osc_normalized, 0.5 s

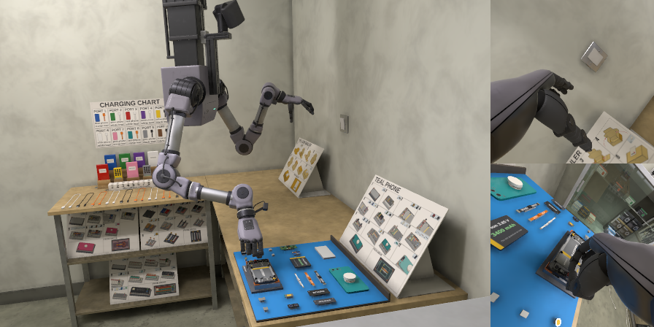R 346 -505 51, 0 0 -100, 38 -93 0, 0, tips 15 39 108, 21 50 110, 5 43 71, -11 41 63, -27 38 57. L 480 345 444, 35 24 -91, -94 1 -35, 96, tips 15 12 123, 26 -105 124, 5 -106 125, -16 -106 122, -40 -102 103. Base. Camera 554 -1721 665, -18 96 -22, 98 17 -5

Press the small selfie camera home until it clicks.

[0.043, 0.000, 0.018, 0.000, -0.004, 0.534, 1.00, 0.000, 0.000, 0.000, 0.000, 0.000, 0.000, 0.000, 0.000, 0.000, 0.000, 0.000, 0.000, 0.000, 0.000, 0.000, 0.000, 0.000, 0.000, 0.000, 0.000, 0.000, -1.00, 0.000, 0.000, 0.000, 0.000, 0.000, 0.000, 0.000, 0.000, 0.000, 0.000, 0.000, 0.000, 0.000, 0.000, 0.000, 0.000, 0.000, 0.000]
